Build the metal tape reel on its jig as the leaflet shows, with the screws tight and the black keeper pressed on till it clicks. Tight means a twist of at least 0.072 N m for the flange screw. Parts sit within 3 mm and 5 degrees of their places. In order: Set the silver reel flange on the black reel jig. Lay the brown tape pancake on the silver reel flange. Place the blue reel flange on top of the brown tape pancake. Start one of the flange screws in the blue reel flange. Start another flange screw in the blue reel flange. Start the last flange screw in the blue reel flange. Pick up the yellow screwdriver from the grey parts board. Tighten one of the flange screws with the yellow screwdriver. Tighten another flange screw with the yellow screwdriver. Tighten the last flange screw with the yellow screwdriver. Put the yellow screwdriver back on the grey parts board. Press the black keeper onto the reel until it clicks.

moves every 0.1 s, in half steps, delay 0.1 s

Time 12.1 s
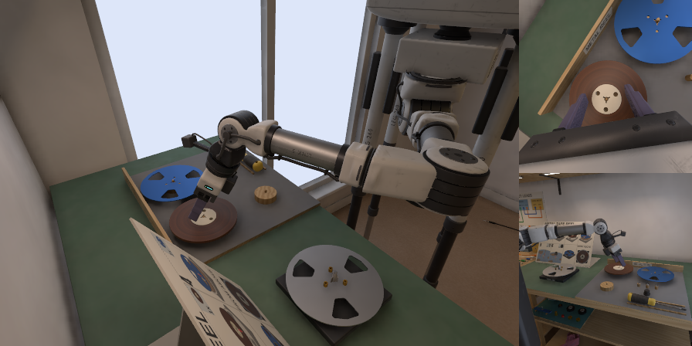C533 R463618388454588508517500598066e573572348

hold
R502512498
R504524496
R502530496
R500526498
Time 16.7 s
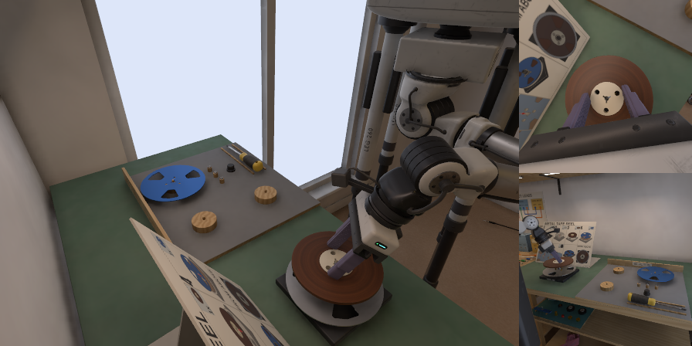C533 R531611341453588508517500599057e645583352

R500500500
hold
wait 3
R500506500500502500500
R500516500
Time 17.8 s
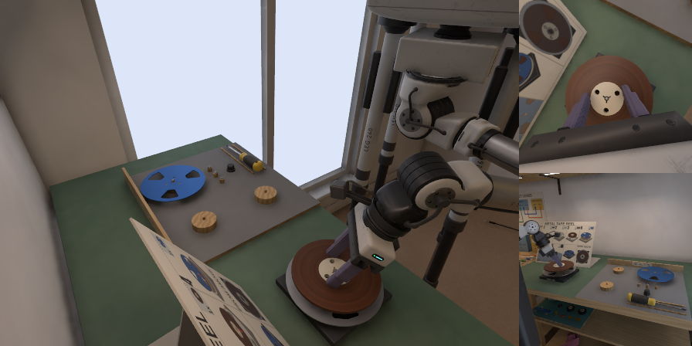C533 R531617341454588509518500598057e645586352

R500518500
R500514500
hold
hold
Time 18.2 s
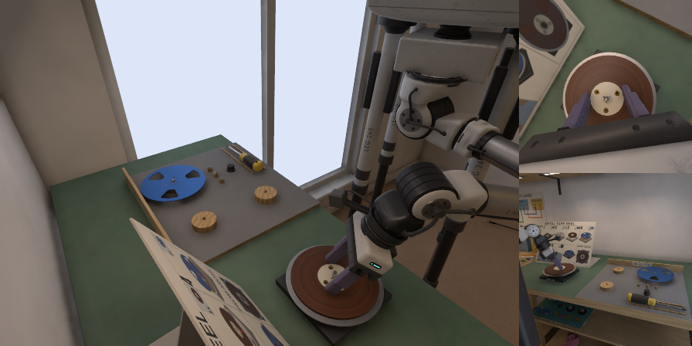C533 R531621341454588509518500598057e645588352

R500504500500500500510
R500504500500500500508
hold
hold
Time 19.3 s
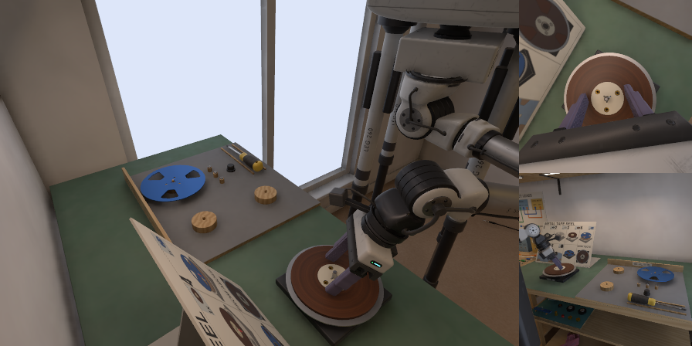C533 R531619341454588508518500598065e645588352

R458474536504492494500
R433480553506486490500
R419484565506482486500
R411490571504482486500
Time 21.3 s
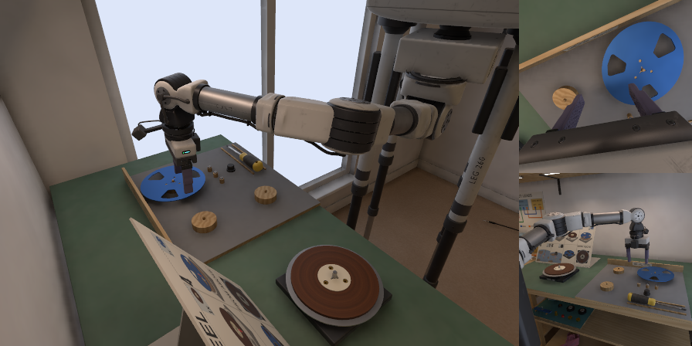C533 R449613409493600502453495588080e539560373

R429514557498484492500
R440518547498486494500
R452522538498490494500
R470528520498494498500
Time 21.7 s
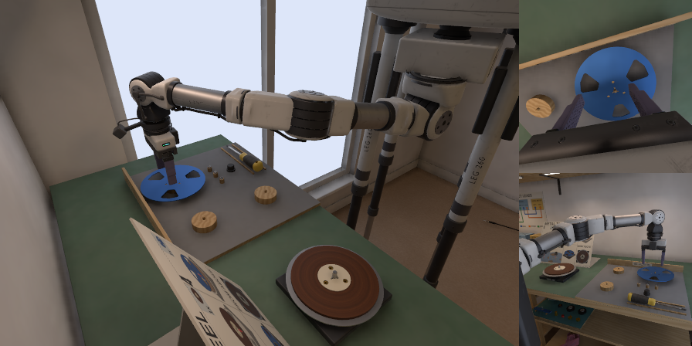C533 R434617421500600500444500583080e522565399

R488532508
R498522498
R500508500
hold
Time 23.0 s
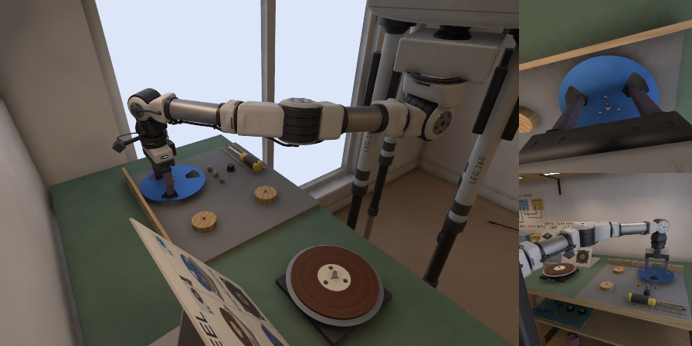C533 R432626422500600500442500582080e520569400

R500500498500500500460
R500500498500500500460
R500500500500500500460
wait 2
R500500500500500500460
R500500500500500500490
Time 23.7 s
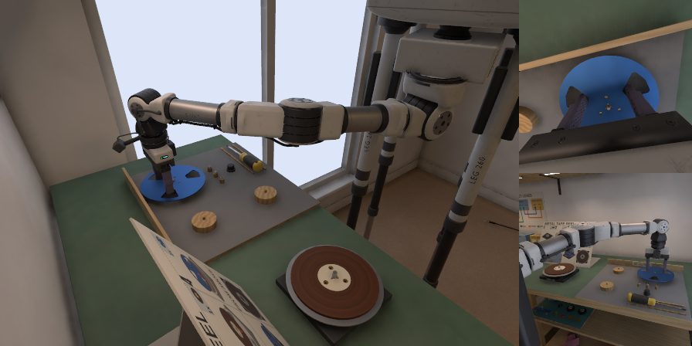C533 R432626422500600500442500582069e520569400

R500500500500500500490
R500500500500500500490
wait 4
R500488500
R502474498
R506466494
R514468488
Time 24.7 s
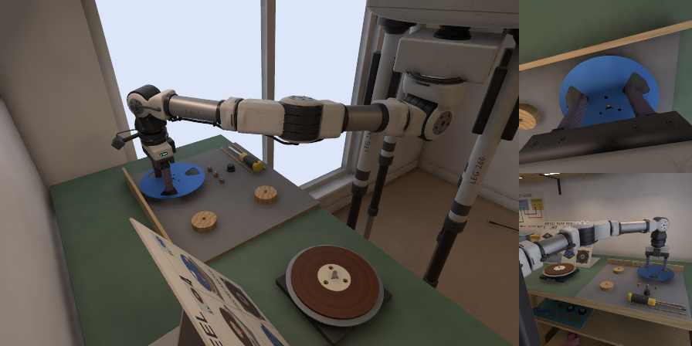C533 R433623422500600500442500582068e520568400

R532466470
R552462453
R573462435
R583466427502500498500
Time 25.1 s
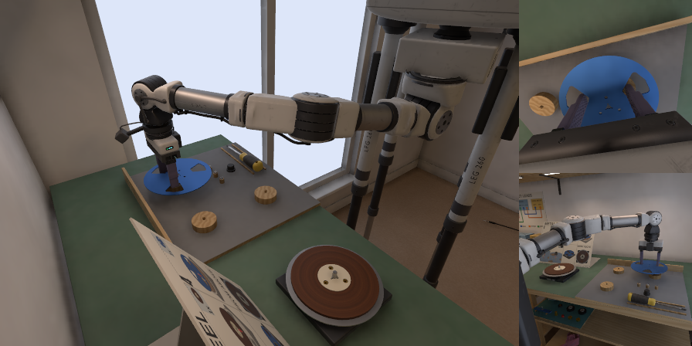C533 R440616415499600499442500582068e525563391

R589474423
R593484421
R593494419
R593498417
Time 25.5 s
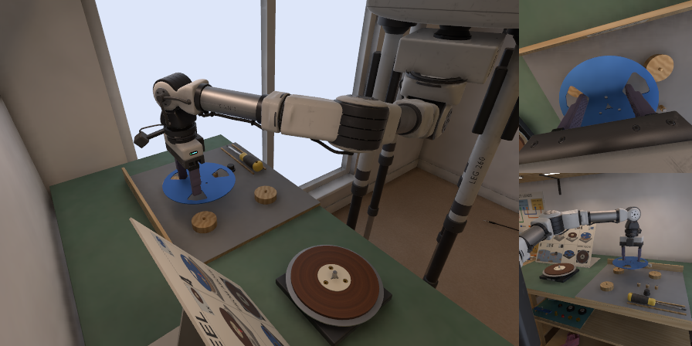C533 R458611399499600500442500582068e541558371

R593500419
R593498419
R593500419
R591500419
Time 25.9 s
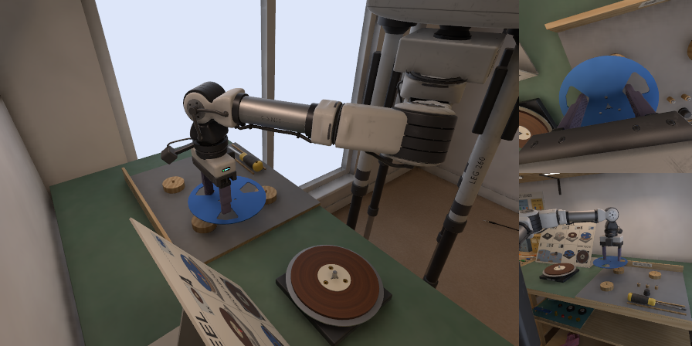C533 R477611382500600500442500582068e561556357

R591500419e600504461
R591498419e600508467
R591500419
R591500421
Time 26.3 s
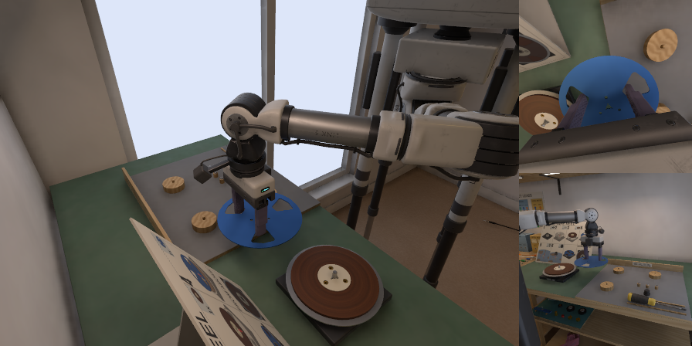C533 R496611366500600500442500582068e582557348

R589500423
R587500425
R581502429
R575504435
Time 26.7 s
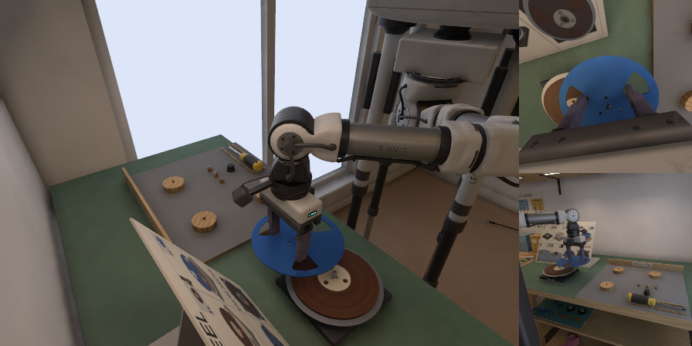C533 R514612350500600500442500582068e602557345

R567504441
R559508449
R538518466
R518526484
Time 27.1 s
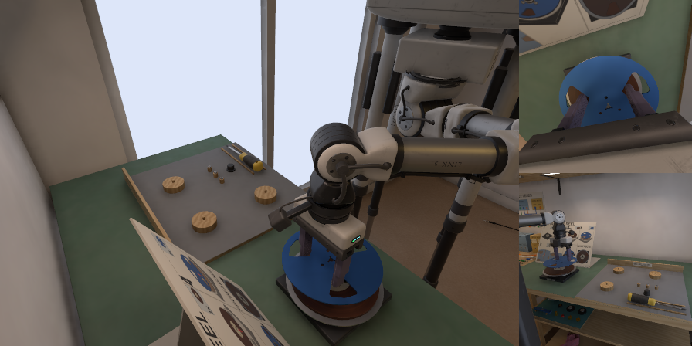C533 R527613338500600500442500582068e616559345

R504520496
hold
hold
hold
hold
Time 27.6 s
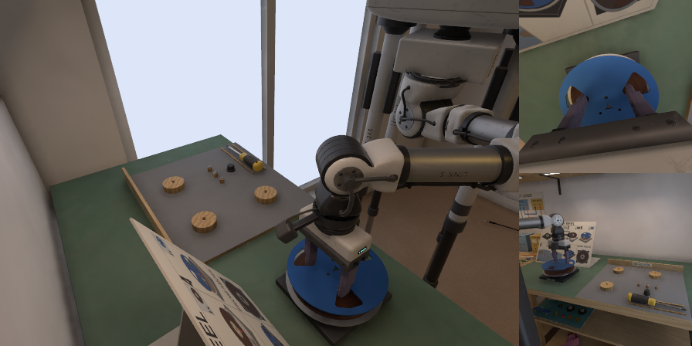C533 R528616337500600500442500582068e618561345

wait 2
R500508502
R500516502
R500522502
R500522500
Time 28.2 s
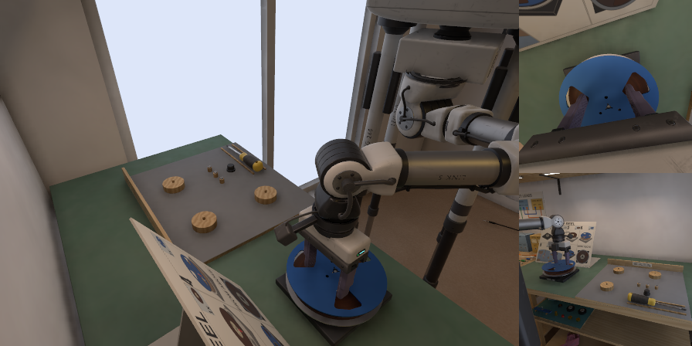C533 R528619337500600500442500582068e618562345

R500518500
R500514500
hold
hold
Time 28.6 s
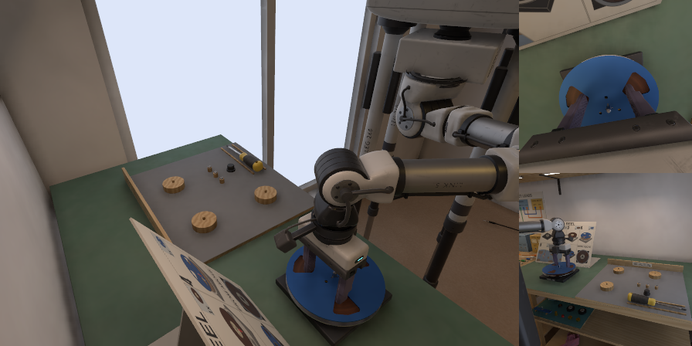C533 R528622337500600500442500582068e618563345

R500506500500502500510
R500506500500502500507
hold
hold
R500504500
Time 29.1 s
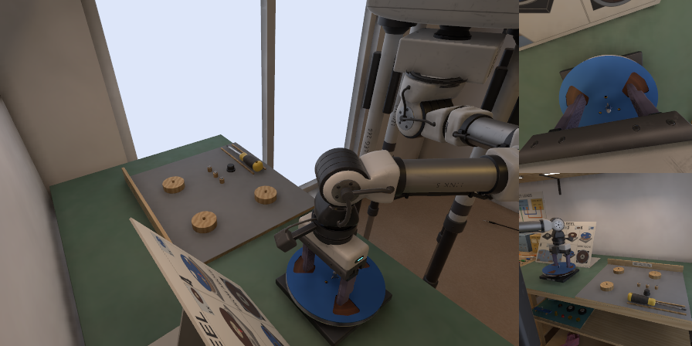C533 R528622337500600500443500582075e618563345

R500492500
R500478500
R500468500
R500472500
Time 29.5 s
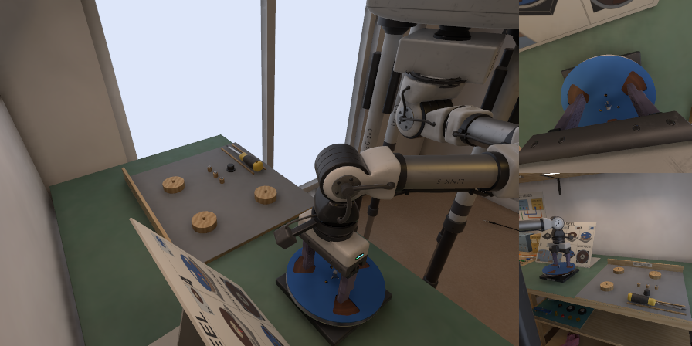C533 R528619337500600500443500582075e618562345

R500484498
hold
hold
hold
R488492520500498500460
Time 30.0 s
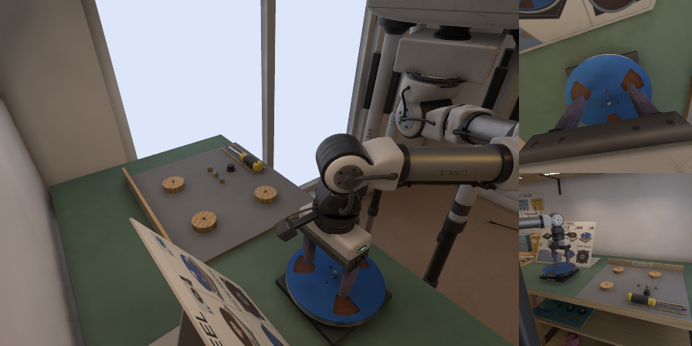C533 R528616337500600500443500582075e618560345

R474484544500494500460
R457478570500492500460
R449476585500492500460
R441482599500490500462e434484499
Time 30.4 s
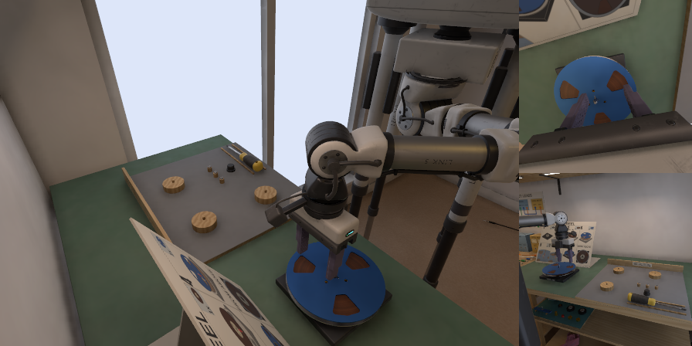C533 R522613347500600500439500580048e611557345

R437488603500490500500
R435496605500490500500
R435500605500490500500
R437500605500488500500
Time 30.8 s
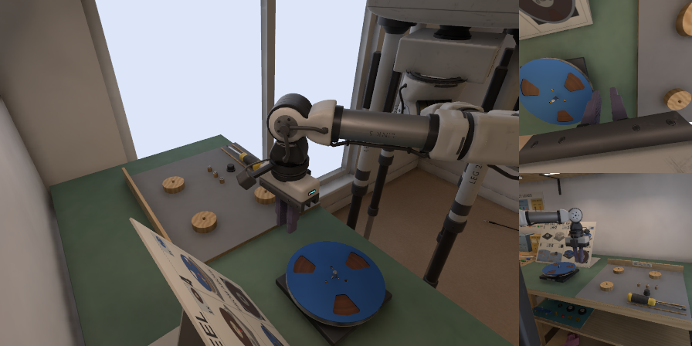C533 R511611366500600500435500576018e599554346

R437500603500488500500
R435500603502490500500
R435500605502490500500
R435500605500490500500
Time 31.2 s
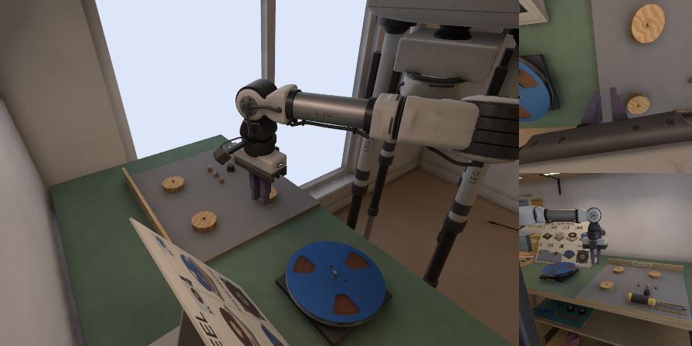C533 R498611388500600500429500570018e580551350

R437500605500490502500
R437504601500490502500
R439510597500490502500
R443520591500490500500e417514553
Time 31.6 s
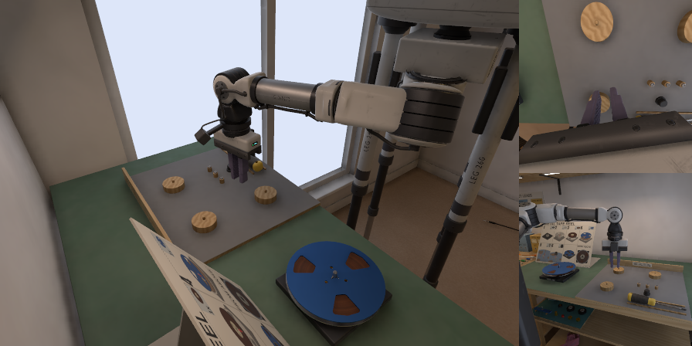C533 R484611409500600500424500565018e560549360

R449528583500492500500e428520549
R457532570500494500500
R465534558500494502500
R480536536
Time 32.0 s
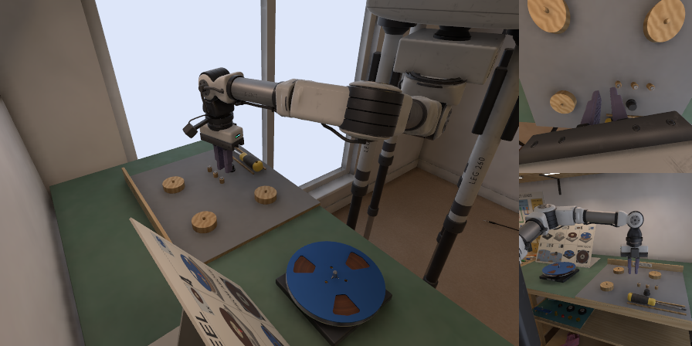C533 R474616427501600500420501560018e544552371

R490536516
R498522502
R500508500
hold
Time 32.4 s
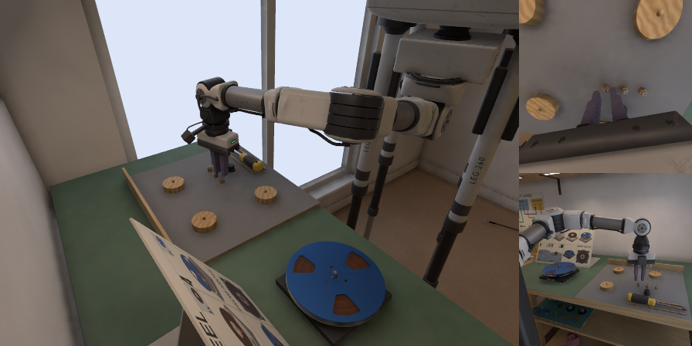C533 R471623431500600500419500559018e540555374

hold
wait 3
R500510500
R500518500
R500520500
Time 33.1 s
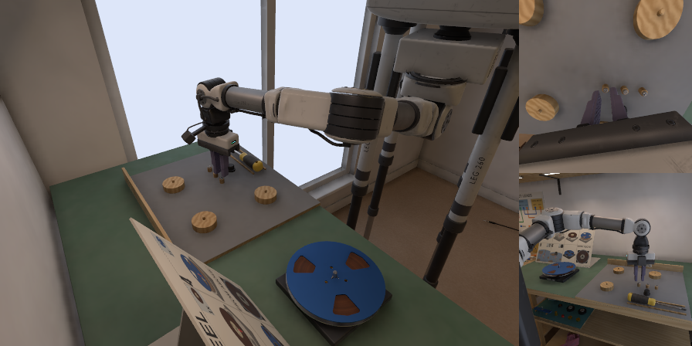C533 R471624431500600500419500559018e540556374

R500514500
R500508502
hold
hold
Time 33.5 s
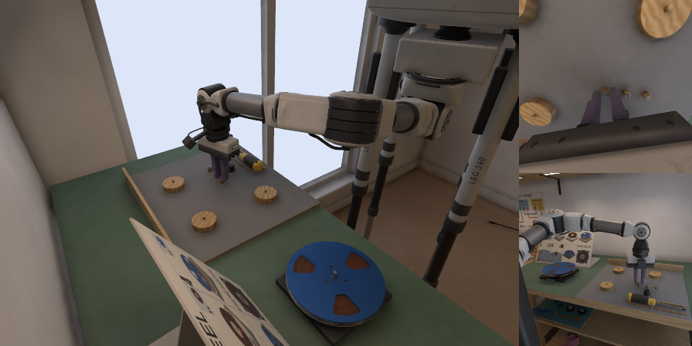C533 R471626431500600500419500559018e540557374

hold
R500500500500500500482
hold
hold
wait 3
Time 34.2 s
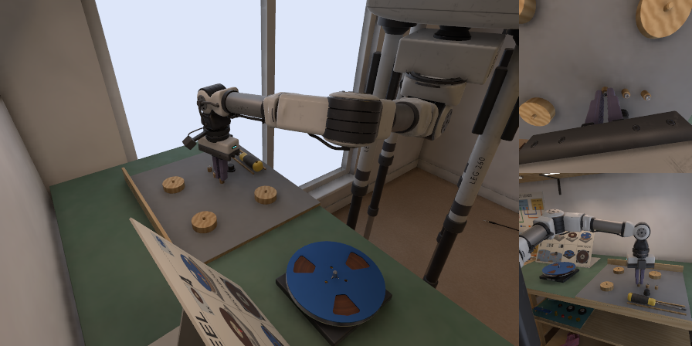C533 R471626432500600500419500559008e539557374

hold
hold
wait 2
R500486498
R502472496
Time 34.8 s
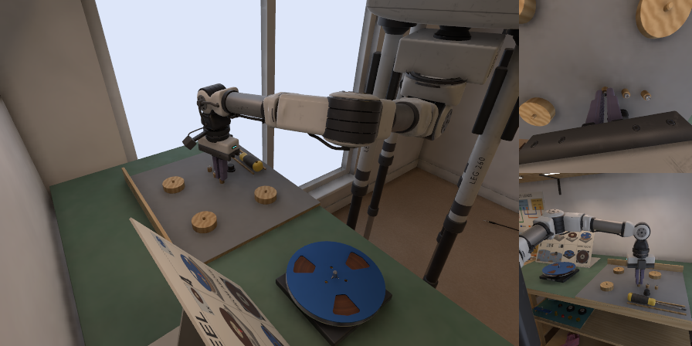C533 R471626432500600500419500559007e539557374

R508462484500498500500
R520458468500496500500
R533450446500494500500
R543442432500494498500e560490451
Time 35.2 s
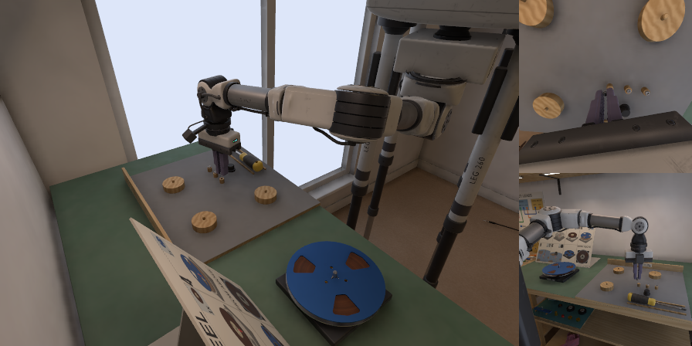C533 R473620428500600500418500558007e543553372

R551448419500492498500e569506443
R557462411500490498500e579506441
R561480403500490498500
R561492403500490500500
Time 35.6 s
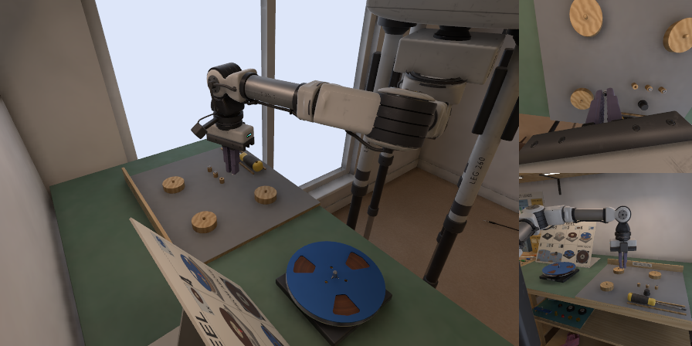C533 R484609410500600500415500552007e562552358

R561500401500490500500
R563500401500490498500
R563500403500490498500
R563500403500490500500
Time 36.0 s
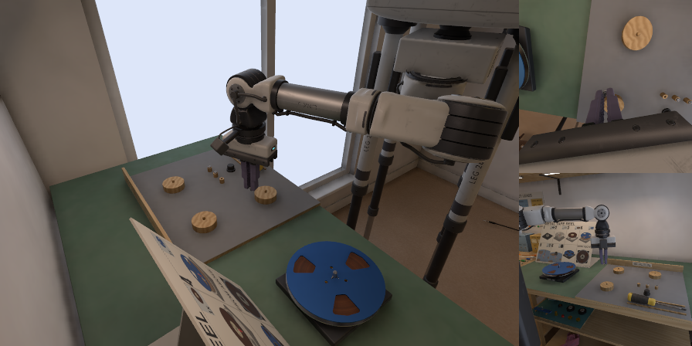C533 R495608392500600500412500547007e576552351

R561500401500490500500
R561500401500490498500e586516483
R561500403500490498500
R561500403498490500500
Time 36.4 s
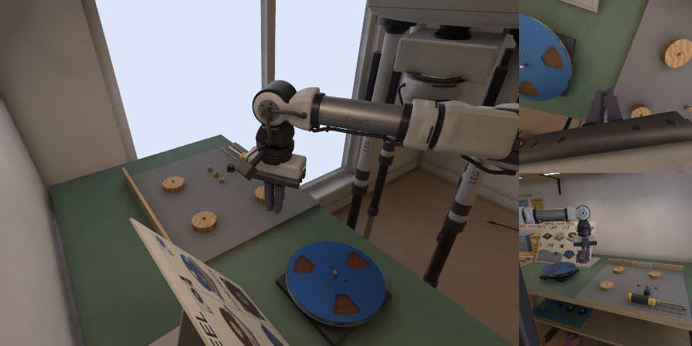C533 R510608369500600501408500540007e599555346

R559502405498490500500
R555506411500490500500
R551510417500490500500
R549512424500492500500
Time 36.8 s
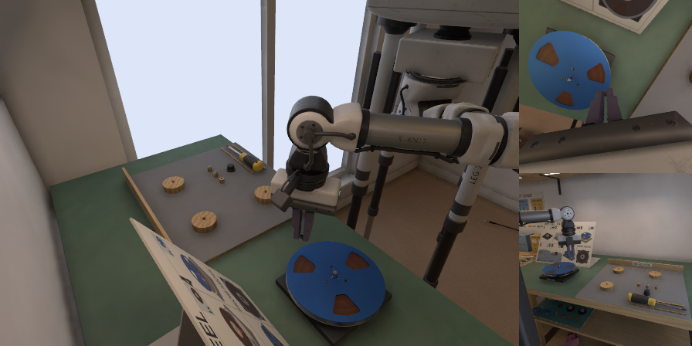C533 R520609352500600500406500534007e610556346

R539518440500494500500e534502504
R526524456500496498500e524498504
R514530476e510506500
R504532492
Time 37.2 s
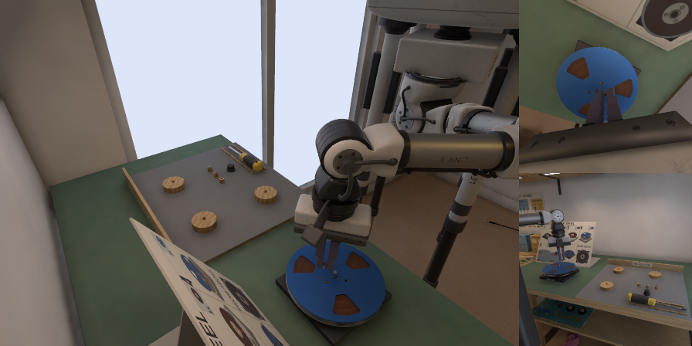C533 R528612339500600501404500529007e618557346

R500522500
hold
hold
hold
hold
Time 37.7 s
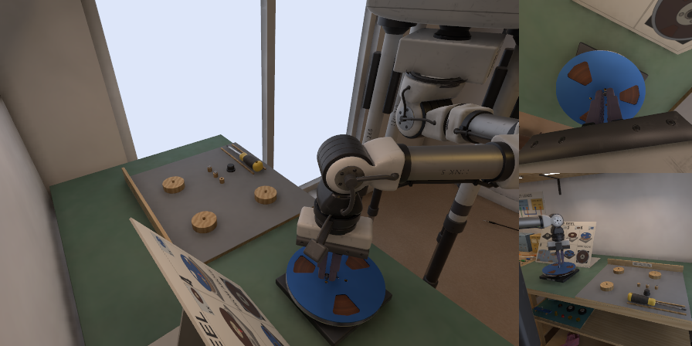C533 R529617338500600500404500529007e619559346

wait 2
R500506500
R502512500
R502514500
R500512500
R500512500
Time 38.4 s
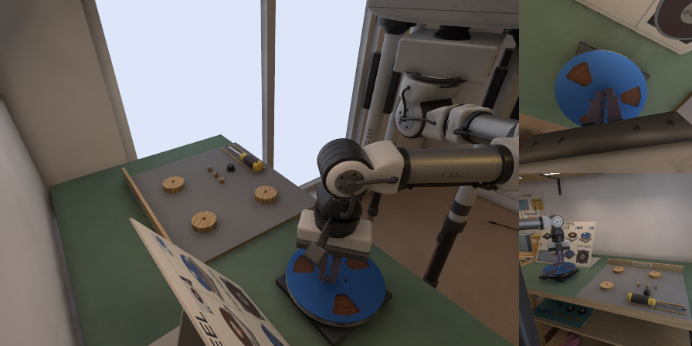C533 R529618338501600500404500529007e619560346

R500510500
R500506500
hold
hold
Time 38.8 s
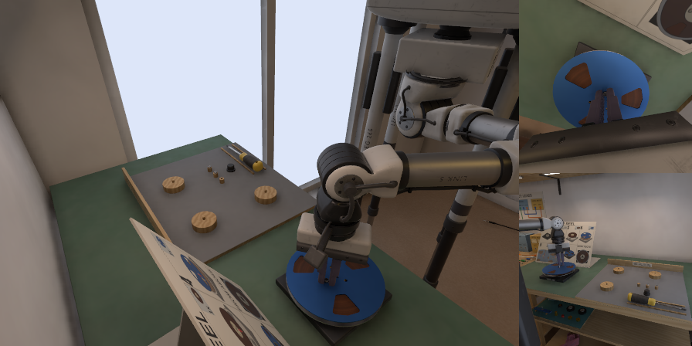C533 R529620338500600500404500529007e619561345

R500504500500544502500
R500504500500590502500
R500504500500614500500
R498504500500618500500
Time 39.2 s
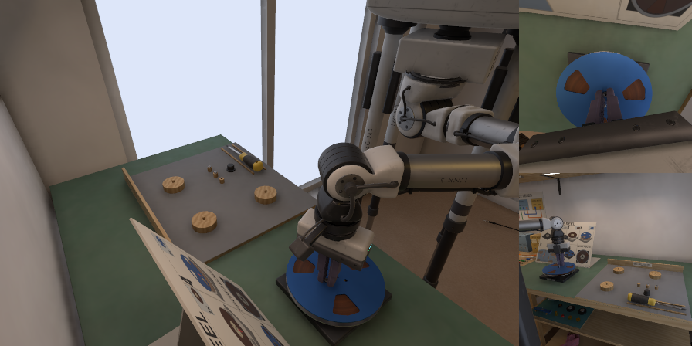C533 R529620338500600500423500564007e619562345

R498504500502618500500
R498504500502610500500
R498504500500572500500
hold
